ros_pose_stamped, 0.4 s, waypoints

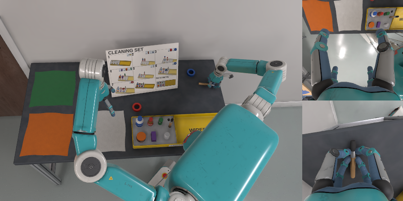R 292 -562 813, 0 1 -100, 13 99 1, 16, tips 0 -13 122, 16 0 122, 0 16 122, -14 0 122. L 491 174 1302, 0 0 -100, 0 -100 0, 126, tips 0 73 123, 73 0 123, 0 -73 123, -73 0 123. Base. Camera 87 436 2167, 27 -41 -87, -75 -66 8
right_pose: {position: {x: 0.2918, y: -0.5622, z: 0.8130}, orientation: {x: -0.063, y: -0.998, z: -0.006, w: 0.001}}
right_gripper: {position: 0.0162}
right_thumb: {thumb_x: 0.0000, thumb_y: -0.0131, thumb_z: 0.1218}
right_index: {index_x: 0.0158, index_y: 0.0000, index_z: 0.1220}
right_middle: {middle_x: 0.0000, middle_y: 0.0165, middle_z: 0.1217}
right_ring: {ring_x: -0.0140, ring_y: 0.0000, ring_z: 0.1221}
left_pose: {position: {x: 0.4907, y: 0.1742, z: 1.3017}, orientation: {x: 1.000, y: 0.000, z: -0.001, w: 0.000}}
left_gripper: {position: 0.1261}
left_thumb: {thumb_x: 0.0000, thumb_y: 0.0727, thumb_z: 0.1231}
left_index: {index_x: 0.0728, index_y: 0.0000, index_z: 0.1231}
left_middle: {middle_x: 0.0000, middle_y: -0.0728, middle_z: 0.1231}
left_ring: {ring_x: -0.0728, ring_y: 0.0000, ring_z: 0.1231}
base: {forward: 0.0000, left: 0.0000, turn_left: 0.000}

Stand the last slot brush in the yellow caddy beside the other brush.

right_pose: {position: {x: 0.2924, y: -0.5622, z: 0.8177}, orientation: {x: -0.063, y: -0.998, z: -0.006, w: 0.001}}
right_gripper: {position: 0.0012}
right_thumb: {thumb_x: 0.0000, thumb_y: 0.0005, thumb_z: 0.1138}
right_index: {index_x: -0.0048, index_y: 0.0000, index_z: 0.1092}
right_middle: {middle_x: 0.0000, middle_y: -0.0043, middle_z: 0.1100}
right_ring: {ring_x: 0.0069, ring_y: 0.0000, ring_z: 0.1090}
left_pose: {position: {x: 0.4908, y: 0.1742, z: 1.3016}, orientation: {x: 1.000, y: 0.000, z: 0.000, w: 0.000}}
